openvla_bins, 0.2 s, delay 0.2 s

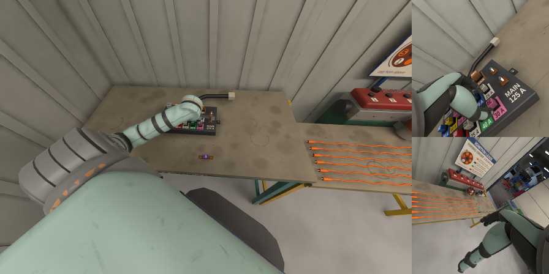R 591 154 126, 2 56 83, 87 -42 27, 81, tips 13 -10 103, 18 89 104, 3 90 105. L -30 -85 682, 3 55 83, -5 84 -55, 21, tips 12 -16 104, 12 -63 106, 5 -36 62. Base. Camera 599, -2 -56 -83

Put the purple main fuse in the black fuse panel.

128 128 128 128 128 128 255 128 128 128 128 128 128 128 128 128 128 126 124 128 128 128 68 128 128 128 128 128 128 128 128 128 128 128 128
